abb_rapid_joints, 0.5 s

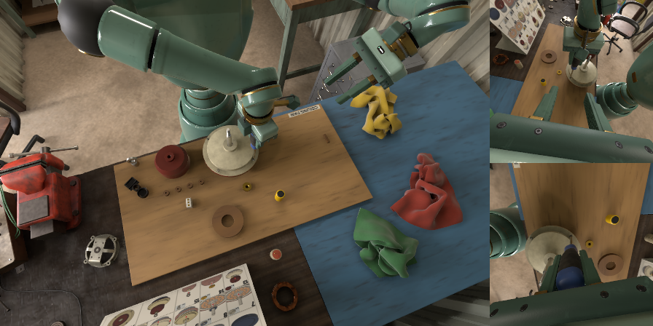R joints 125 -6 -123 77 148 -76 168, 488 55 215, 0 1 -100, 98 18 0, 29. L joints 85 57 -51 92 156 -109 -15, 501 237 360, -1 -71 -70, -100 1 0, 45. Torso joints 291. Base. Camera 770 -78 801, -36 13 -93, 34 94 0
T_ROB_R: MoveAbsJ [124.9,-5.9,-123.1,77.3,148.1,-76.1,168.2], vmax, fine, tool0;
T_ROB_R: g_MoveTo 28.8;
T_ROB_L: MoveAbsJ [84.7,57.1,-51.1,92.1,155.7,-109.5,-15.4], vmax, fine, tool0;
T_ROB_L: g_MoveTo 45.3;
Set_torso [291.0];
Set_base [0.0,0.0,0.0];

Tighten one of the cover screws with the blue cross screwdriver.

T_ROB_R: MoveAbsJ [125.5,-6.6,-124.3,77.8,148.0,-75.1,171.5], vmax, fine, tool0;
T_ROB_R: g_MoveTo 18.9;
T_ROB_L: MoveAbsJ [84.7,57.0,-51.1,92.0,155.7,-109.5,-15.4], vmax, fine, tool0;
Set_base [0.1,0.0,0.0];
